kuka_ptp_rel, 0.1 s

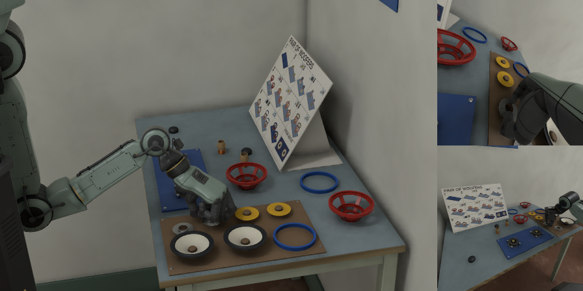R joints 49 -5 122 -22 -85 33, 320 -369 5, 0 -3 -100, 7 -100 3, 11, tips 23 34 129, 23 77 131, 8 52 79, -13 49 72. Torso joints 590. Base. Camera -947 -1022 999, 79 39 -48, 42 -91 -5

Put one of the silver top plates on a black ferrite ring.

PTP_REL {A1 0.00, A2 0.25, A3 0.65, A4 0.03, A5 -0.83, A6 -0.34}
GRIP(0.0)
SET_middle({middle_x 0.0, middle_y 1.1, middle_z -1.6})
SET_ring({ring_x 0.0, ring_y 0.9, ring_z -1.9})
